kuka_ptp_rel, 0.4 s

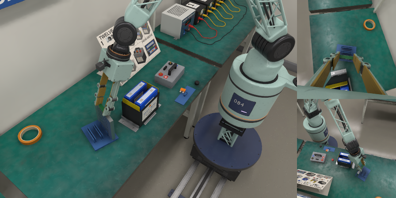R joints 36 33 110 20 18 -35, 725 -459 177, 34 -12 -93, -32 -95 0, 59. Torso joints 56. Base. Camera 1181 75 932, -58 -38 -72, -58 81 3

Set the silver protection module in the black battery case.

PTP_REL {A1 0.01, A2 -0.69, A3 -0.34, A4 -0.96, A5 0.93, A6 1.01}
GRIP(50.5)
